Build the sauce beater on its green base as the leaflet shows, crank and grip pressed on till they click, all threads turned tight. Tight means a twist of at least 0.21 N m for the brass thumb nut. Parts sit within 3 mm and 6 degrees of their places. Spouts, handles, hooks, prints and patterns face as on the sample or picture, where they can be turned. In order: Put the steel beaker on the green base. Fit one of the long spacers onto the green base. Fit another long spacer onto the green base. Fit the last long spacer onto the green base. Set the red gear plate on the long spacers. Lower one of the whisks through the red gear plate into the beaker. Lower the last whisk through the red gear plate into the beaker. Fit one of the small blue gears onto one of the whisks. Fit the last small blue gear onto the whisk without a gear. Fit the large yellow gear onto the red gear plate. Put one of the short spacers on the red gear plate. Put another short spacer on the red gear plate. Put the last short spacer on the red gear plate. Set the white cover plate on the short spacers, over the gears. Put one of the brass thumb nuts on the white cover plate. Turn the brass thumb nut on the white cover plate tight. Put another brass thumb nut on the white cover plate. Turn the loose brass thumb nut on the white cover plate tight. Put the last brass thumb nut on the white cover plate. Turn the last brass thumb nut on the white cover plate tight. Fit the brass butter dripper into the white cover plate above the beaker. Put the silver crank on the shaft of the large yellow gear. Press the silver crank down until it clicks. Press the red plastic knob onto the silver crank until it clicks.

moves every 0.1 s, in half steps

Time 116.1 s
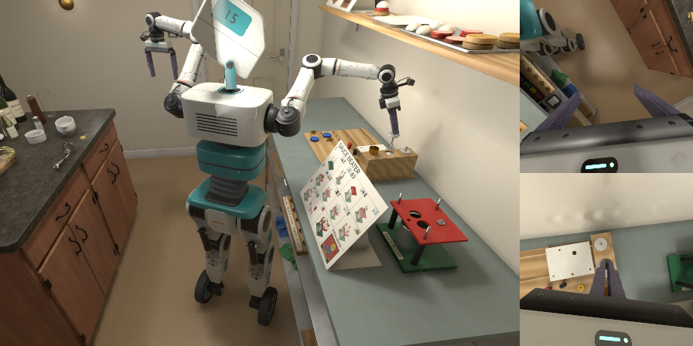C535 R645646548534594494484500401006e550584573 L372615639500600500406500535128e433560597

R501436494
R498466475e503474484
R493490454500502500500
R490498425500504500500
R486500402500506500500
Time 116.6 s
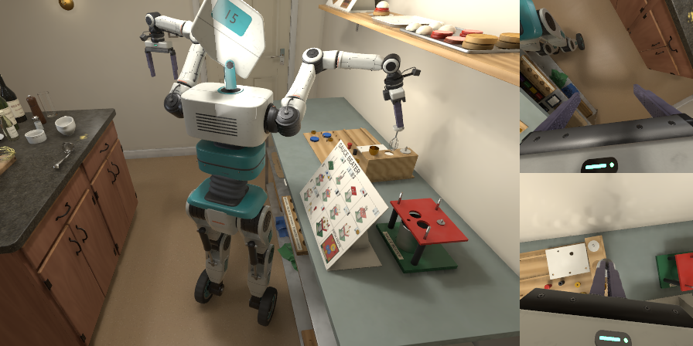C535 R644638540534594494483500401006e551577569 L372615639500600500406500535128e433560597

R484502392500506500500
R484500392500506500500
R484500392498506502500
R486502392498508502500
R486502392500508500500
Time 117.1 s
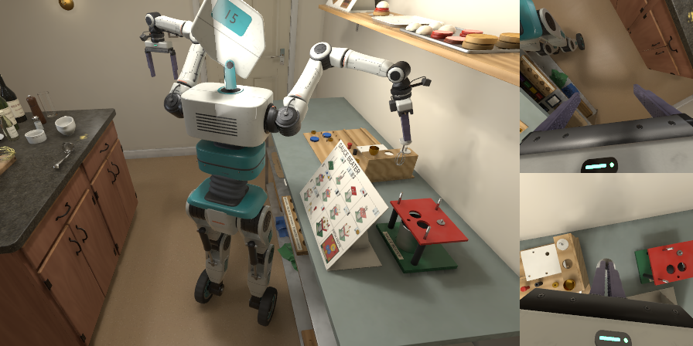C535 R639638507533594492476500403006e558571559 L372615639500600500406500535128e433560597

R484500392500506500500
R484500390498506500500e530474442
R484500392498506500500
R486500392498506500500
R486500392498506500500
